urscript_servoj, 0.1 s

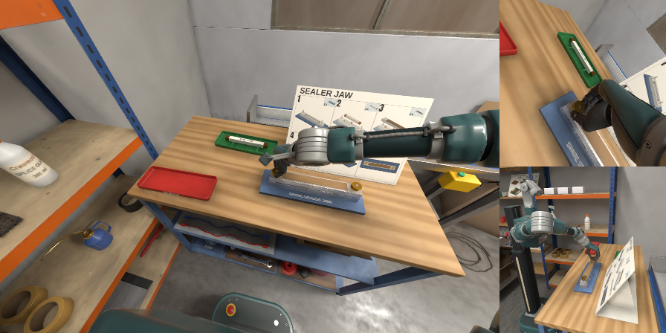R joints 115 34 -123 119 61 -47 73, 506 -8 82, 0 -1 -100, 89 45 0, 12, tips 26 35 123, 14 69 126, 3 54 122, -12 58 122, -27 60 110. Torso joints 599. Base. Camera 130 9 519, 65 15 -75, 21 -98 -1
servoj([2.0027, 0.5867, -2.1439, 2.0700, 1.0585, -0.8163, 1.2741])
rq_move(223)
set_thumb([0.026, 0.035, 0.123])
set_index([0.014, 0.069, 0.126])
set_middle([0.003, 0.054, 0.122])
set_ring([-0.012, 0.058, 0.122])
set_little([-0.027, 0.060, 0.110])
set_torso([0.599])
set_base([0.000, 0.000, 0.0000])

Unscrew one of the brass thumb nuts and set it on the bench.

servoj([2.0375, 0.6008, -2.2003, 2.0117, 1.2812, -0.5723, 0.8134])
rq_move(255)
set_thumb([0.022, 0.071, 0.104])
set_index([0.020, 0.036, 0.113])
set_middle([0.004, 0.056, 0.122])
set_base([0.000, 0.000, 0.0007])
